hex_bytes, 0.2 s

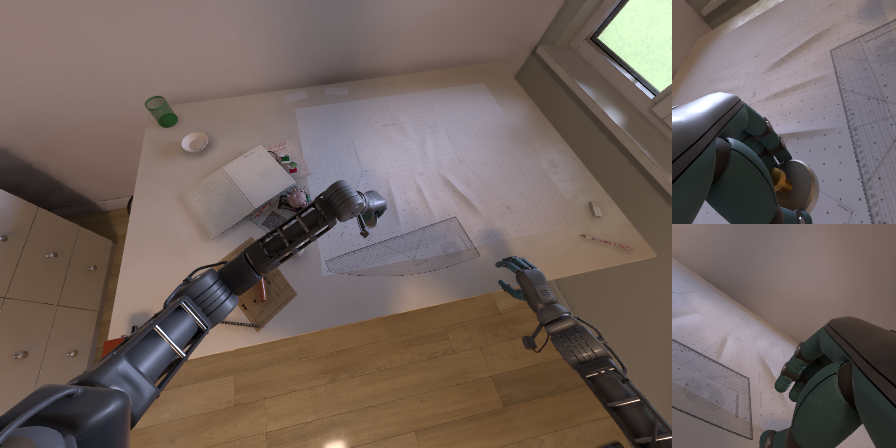R 474 701 182, -8 85 52, -12 -52 84, 36, tips 15 21 124, 21 73 125, 4 72 125, -12 73 122. L 104 680 348, -1 100 0, -78 -1 -63, 44, tips 16 -17 124, 21 -76 126, 5 -76 125, -12 -69 122. Base. Head 12 64. Camera 1556, 0 90 44, 100 0 0

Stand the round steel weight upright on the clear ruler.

7F58047FC8008008009E98008008008008008008008008008008008009F77188887DF800944B10800800800800800800800800800800800800800800800800800
